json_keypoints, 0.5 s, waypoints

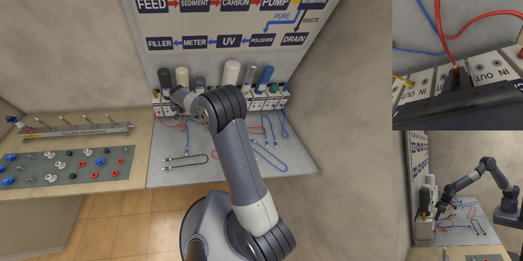R 502 490 87, 38 20 -91, -47 88 0, 13. Base. Head 23 54. Camera 7 183 678, 54 23 -81, 39 -92 0
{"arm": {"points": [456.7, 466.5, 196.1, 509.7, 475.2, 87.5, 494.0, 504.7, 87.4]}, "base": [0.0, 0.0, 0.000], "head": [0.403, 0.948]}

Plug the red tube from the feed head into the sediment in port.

{"arm": {"points": [456.4, 465.5, 195.9, 511.4, 469.1, 87.0, 490.5, 508.2, 86.8]}, "base": [0.0, -0.1, 0.000], "head": [0.400, 0.946]}
